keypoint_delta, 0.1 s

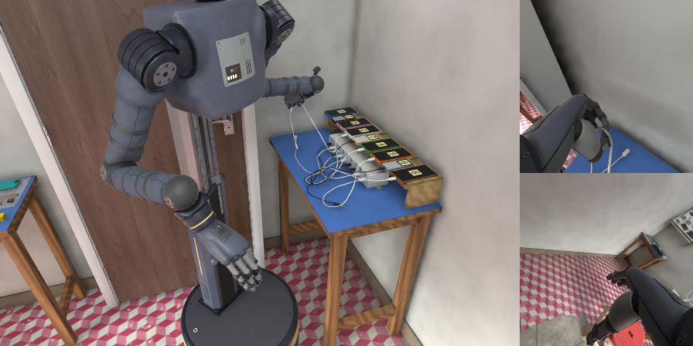R -88 611 548, 0 100 0, 88 0 -48, 96, tips 15 -12 123, 21 106 124, 4 106 125, -13 107 122, -28 104 102. L 129 634 1563, 9 85 52, 94 11 -33, 0, tips 16 -40 106, 19 -50 108, 6 -45 63, -11 -43 56, -22 -42 51. Base. Camera 830, -3 54 84, 100 5 0

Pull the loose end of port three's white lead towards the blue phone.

R500500500t500500500i500500500m500500500r500500500l500500500 L497493502500499503491497505t502491495i501506496m500500500r500500500l500500500 B500500500
